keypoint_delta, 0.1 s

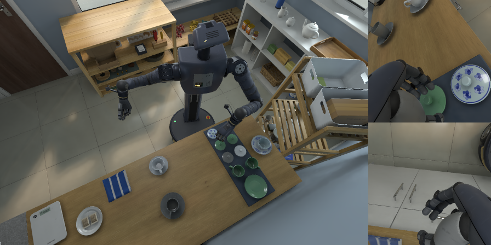R -420 1049 568, -13 33 -94, 4 94 33, 24, tips 15 27 124, 23 67 125, 6 66 125, -10 40 66, -22 39 60. L 271 1113 475, 8 100 -3, 82 -5 57, 40, tips 15 -19 125, 20 -74 126, 5 -74 125, -12 -75 121, -27 -77 109. Base. Camera 1201, 1 89 45, 100 -1 0

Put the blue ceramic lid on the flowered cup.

R500500500500496498500504501t500501500m500500500r500500500l500500500 L475505524490502497482498511t500500500i500500500m500500500r500500500l500500500 B500500500
